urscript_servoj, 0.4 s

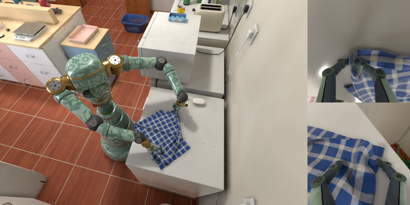R joints 68 -13 -85 37 -154 33 -40, 569 150 869, 72 34 -60, 44 -90 2, 51, tips 0 -32 97, 0 30 97. L joints 77 72 -94 77 -81 73 -25, 365 398 859, -8 -16 -98, 89 -45 0, 0, tips 0 -3 93, 0 -12 95. Torso joints 388. Camera 770 20 1784, -49 26 -83, 51 86 -3
servoj([1.1915, -0.2218, -1.4751, 0.6412, -2.6945, 0.5722, -0.7028]) # right
rq_move(98) # right
set_thumb([0.000, -0.032, 0.097]) # right
set_index([0.000, 0.030, 0.097]) # right
servoj([1.3427, 1.2631, -1.6381, 1.3488, -1.4114, 1.2737, -0.4306]) # left
rq_move(255) # left
set_thumb([0.000, -0.003, 0.093]) # left
set_index([0.000, -0.012, 0.095]) # left
set_torso([0.388])

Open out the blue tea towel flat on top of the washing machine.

servoj([1.2071, -0.1572, -1.4670, 0.7885, -2.6973, 0.6559, -0.6760]) # right
rq_move(115) # right
set_thumb([0.000, -0.027, 0.096]) # right
set_index([0.000, 0.026, 0.097]) # right
servoj([1.3864, 1.2799, -1.6245, 1.3699, -1.4349, 1.3496, -0.4174]) # left
set_thumb([0.000, -0.026, 0.070]) # left
set_index([0.000, 0.027, 0.059]) # left
